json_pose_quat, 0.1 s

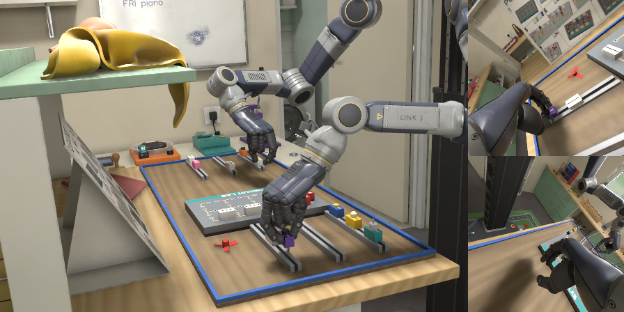R 422 -164 88, 0 1 -100, -50 87 1, 27, tips 15 26 125, 24 68 126, 6 67 125, -10 40 65, -22 39 59. L 551 275 64, 0 0 -100, -100 0 0, 13, tips 15 -33 124, 24 -60 125, 6 -61 125, -10 -40 63, -21 -39 56. Base. Camera 882 1039 424, -29 -92 -24, -95 32 -6
{"right": {"position": [0.422, -0.164, 0.088], "rotation": [0.001, 0.259, -0.966, -0.005], "gripper": 0.027, "thumb": [0.015, 0.026, 0.125], "index": [0.024, 0.068, 0.126], "middle": [0.006, 0.067, 0.125], "ring": [-0.010, 0.040, 0.065], "little": [-0.022, 0.039, 0.059]}, "left": {"position": [0.551, 0.275, 0.064], "rotation": [0.000, -0.706, 0.708, -0.001], "gripper": 0.013, "thumb": [0.015, -0.033, 0.124], "index": [0.024, -0.060, 0.125], "middle": [0.006, -0.061, 0.125], "ring": [-0.010, -0.040, 0.063], "little": [-0.021, -0.039, 0.056]}, "base": [0.000, 0.000, 0.000]}

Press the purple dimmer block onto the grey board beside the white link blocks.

{"right": {"position": [0.414, -0.209, 0.088], "rotation": [0.000, 0.113, -0.994, -0.005], "gripper": 0.026, "thumb": [0.015, 0.025, 0.125], "index": [0.024, 0.068, 0.125], "middle": [0.006, 0.068, 0.125], "ring": [-0.010, 0.040, 0.066], "little": [-0.022, 0.040, 0.059]}, "left": {"position": [0.544, 0.234, 0.090], "rotation": [0.000, -0.705, 0.709, 0.000], "gripper": 0.000, "thumb": [0.017, -0.052, 0.117], "index": [0.022, -0.049, 0.121], "middle": [0.005, -0.051, 0.121], "ring": [-0.010, -0.040, 0.060], "little": [-0.020, -0.039, 0.055]}}
